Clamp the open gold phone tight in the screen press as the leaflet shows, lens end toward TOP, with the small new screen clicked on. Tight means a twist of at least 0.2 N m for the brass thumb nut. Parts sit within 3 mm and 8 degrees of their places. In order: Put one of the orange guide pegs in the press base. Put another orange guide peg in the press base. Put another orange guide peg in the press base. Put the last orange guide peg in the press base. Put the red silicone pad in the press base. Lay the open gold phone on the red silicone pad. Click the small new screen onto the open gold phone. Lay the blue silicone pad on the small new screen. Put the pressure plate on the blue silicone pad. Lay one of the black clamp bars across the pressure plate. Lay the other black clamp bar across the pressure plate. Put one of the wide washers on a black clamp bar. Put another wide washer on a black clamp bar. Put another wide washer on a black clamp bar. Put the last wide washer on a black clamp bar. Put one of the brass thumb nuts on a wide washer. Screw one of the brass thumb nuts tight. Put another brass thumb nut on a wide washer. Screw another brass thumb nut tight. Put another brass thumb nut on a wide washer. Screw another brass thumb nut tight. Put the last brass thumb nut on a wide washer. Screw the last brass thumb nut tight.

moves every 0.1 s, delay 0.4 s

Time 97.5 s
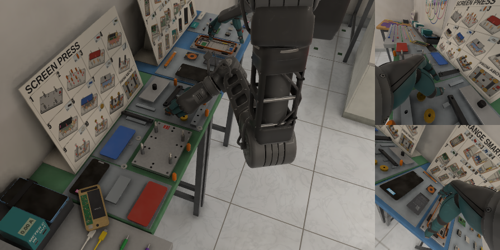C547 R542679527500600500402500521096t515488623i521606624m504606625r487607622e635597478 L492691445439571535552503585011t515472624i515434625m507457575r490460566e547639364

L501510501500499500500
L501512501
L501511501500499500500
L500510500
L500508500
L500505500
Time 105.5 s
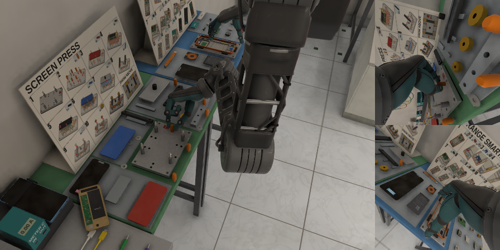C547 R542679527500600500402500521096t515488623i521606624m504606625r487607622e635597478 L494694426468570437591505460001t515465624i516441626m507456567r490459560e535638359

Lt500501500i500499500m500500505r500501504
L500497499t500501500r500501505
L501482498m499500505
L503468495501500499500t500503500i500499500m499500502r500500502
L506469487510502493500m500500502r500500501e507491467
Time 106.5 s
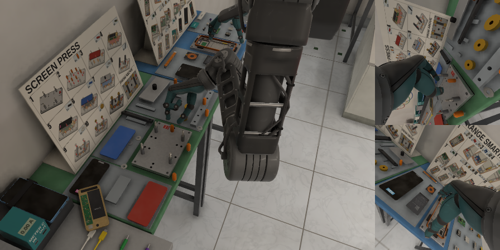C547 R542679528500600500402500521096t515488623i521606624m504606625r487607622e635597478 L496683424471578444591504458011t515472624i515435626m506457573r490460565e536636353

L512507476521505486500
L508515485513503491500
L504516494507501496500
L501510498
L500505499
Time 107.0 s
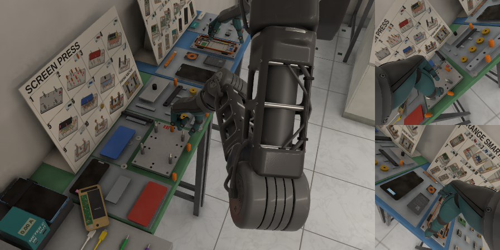C547 R542679527500600500402500521096t515488623i521606624m504606625r487607622e635597478 L505682410494599491585500448011t515472624i515435626m506457574r490460566e534612316

hold
hold
hold
hold
L499509500
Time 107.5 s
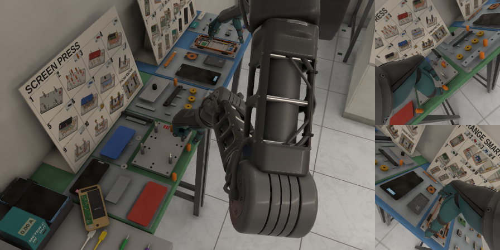C547 R542679527500600500402500521096t515488623i521606624m504606625r487607622e635597478 L506687408500600500584500446011t515472624i515435626m506457574r490460566e532604310

L499518500
L499520500
L500516500
L500510500
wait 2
Lt500495500i500507500
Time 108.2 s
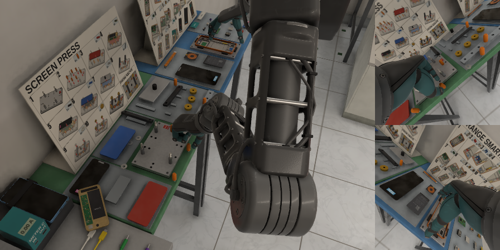C547 R542679527500600500402500521096t515488623i521606624m504606625r487607622e635597478 L506693408500600500584500446011t515472624i515435626m506457574r490460566e533606311

hold
Lt500495500i501507499
Lt500496500i501507499
Lt500496500i501506500
Lt500499500i500501500
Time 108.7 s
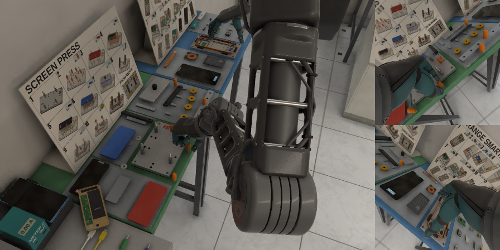C547 R542679527500600500402500521096t515488623i521606624m504606625r487607622e635597478 L506695408500600500584500446010t515471624i515435626m506457574r490460566e534607312

Lt501496498i501504498m500500498r500500498
L500500499499500499500m500500497r500500497
Lt501492498i501507498
Lt500493499m500500497r500500497
Lm500500497
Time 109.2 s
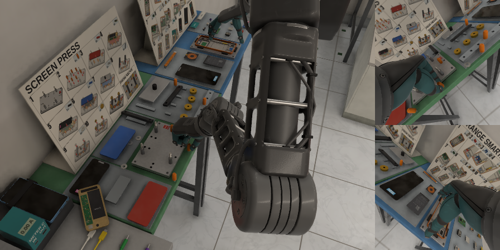C547 R542679527500600500402500521096t515488623i521606624m504606625r487607622e635597478 L506695408500600500584500446002t515467625i516443626m506457574r490460566e534607312

Lm500500497r500499498
hold
L499498501
L496488502
L491479504e490493497
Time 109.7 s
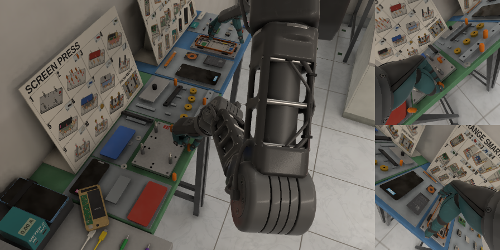C547 R542679527500600500402500521096t515488623i521606624m504606625r487607622e635597478 L506695407500600499584499446001t515466624i516443626m506456570r490460562e534607312

L481481508
L474491511
L480500509501500500500
L492505504
L499505500
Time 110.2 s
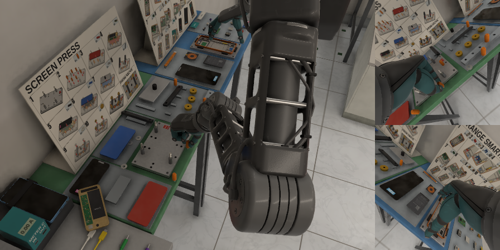C547 R542679527500600500402500521096t515488623i521606624m504606625r487607622e635597478 L505691408500600499584499446001t515466625i516443626m506456568r490459561e532606312

L500503500
L500501500
hold
hold
hold
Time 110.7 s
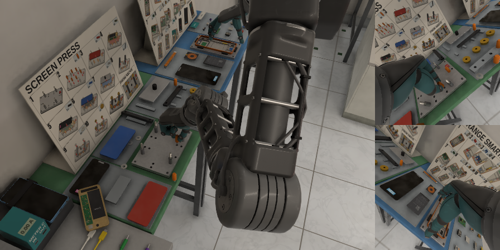C547 R542679527500600500402500521096t515488623i521606624m504606625r487607622e635597478 L497690411501600500584499446001t515466625i516443626m506456568r490459561e529608314

hold
L500501500
L500503499
L500505499
L500506500
L500504500
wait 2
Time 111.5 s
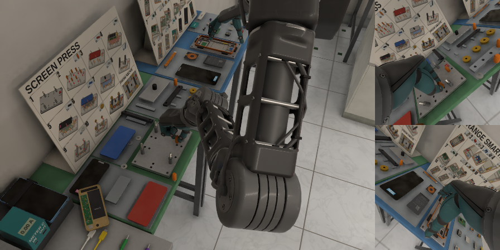C547 R542679527500600500402500521096t515488623i521606624m504606625r487607622e635597478 L497691411500600500584500446001t515466625i516443626m506456568r490459561e529608314

hold
L500503500
L500505500t501495499i501505499m500500499r500500499
Lt500498500i500502500
Lt500501500i500499500m500500501r500500501
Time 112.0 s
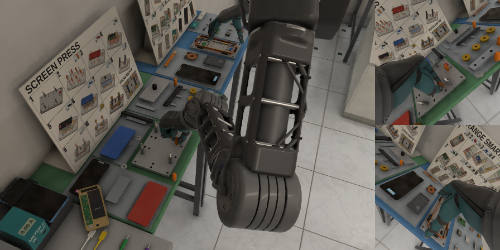C547 R542679527500600500402500521096t515488623i521606624m504606625r487607622e635597478 L497692411500600500584500446001t515466625i516443626m506456568r490459561e529609314

Lt500503500i500497500m500500501r500500501
Lt500505499i499495499
Lt500506499i499493499m500500502r500501502
Lt500502500m500501503r500501503
Li499497500m500501504r500501504
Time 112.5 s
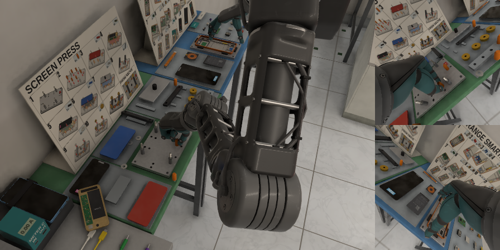C547 R542679527500600500402500521096t515488623i521606624m504606625r487607622e635597478 L497693411500600500584500446002t515467625i516442626m506456568r490459560e529609314

L500498500m500500502r500500503
L500484499m500500502
L500470496500499501500t500501500i500499500m500499502r500500501
L500470487500494500500
L500480478500489500500
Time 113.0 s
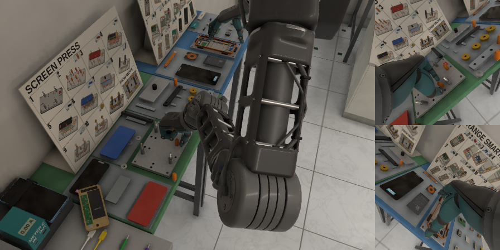C547 R542679527500600500402500521096t515488623i521606624m504606625r487607622e635597478 L497693411500600500584499446010t515472624i515436625m506457571r490460564e529609314

L499490471500485500500
L499496466499483500500e501479487
L499499464500482500500
L499499464500482500500
L499500465500482500500
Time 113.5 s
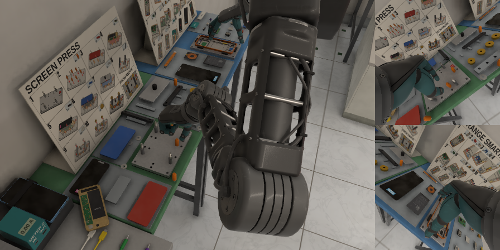C547 R542679527500600500402500521096t515488623i521606624m504606625r487607622e635597478 L497683406500600500588500453011t515472625i515434625m506456574r490460566e529602309

L499502468499483500500
L499509476499487500500
L500516485500492500500
L500515494
L500509498
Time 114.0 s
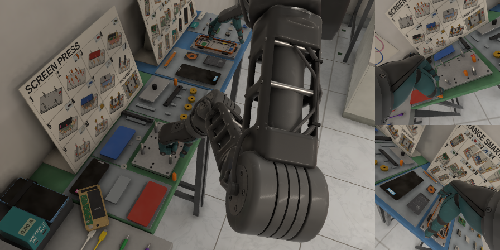C547 R542679527500600500402500521096t515488623i521606624m504606625r487607622e635597478 L497681388500600500598500482012t515472625i515434626m506456574r490460566e530591303

L500504500
hold
hold
hold
hold
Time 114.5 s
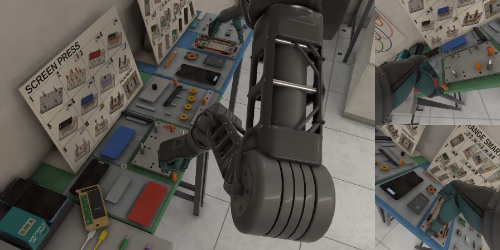C547 R542679527500600500402500521096t515488623i521606624m504606625r487607622e635597478 L497687381500600500600500496012t515472625i515434626m506456574r490460566e531590303

L499509500
L498517499499500500500
L499519500
L500516500
L500510500
hold
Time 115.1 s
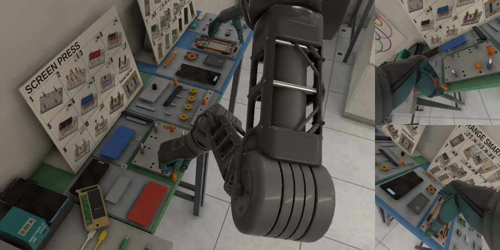C547 R542679527500600500402500521096t515488623i521606624m504606625r487607622e635597478 L496688381500600500600500495012t515472625i515434626m506456574r490460566e532592303

hold
Lt500494500i500505500
hold
Lt500494500i500506500
Lt500495500i501506500
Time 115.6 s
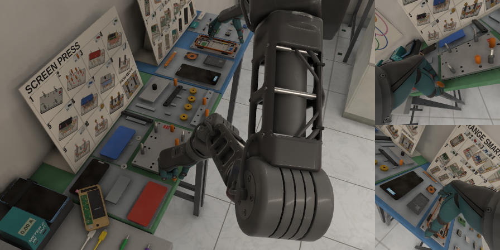C547 R542679527500600500402500521096t515488623i521606624m504606625r487607622e635597478 L496695381500600499600500495012t515472625i515434626m506456574r490460566e533596305

Lt500495500i501506500
Lt500495500i501506500
Lt501496498i501505498m500500499
Lt501495498i501506498m500500497r500500497
hold
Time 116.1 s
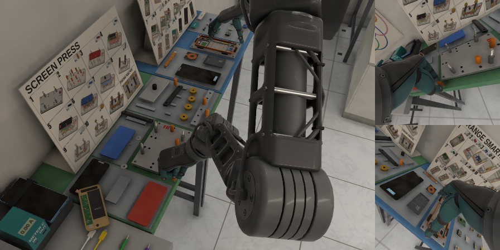C547 R542679527500600500402500521096t515488623i521606624m504606625r487607622e635597478 L496695381500600499600500495002t515465625i516441626m506456574r490460566e533596305

Li500504498m500500497r500500497
Lm500500497r500500497
hold
Lm500500497r500499498
L500497500
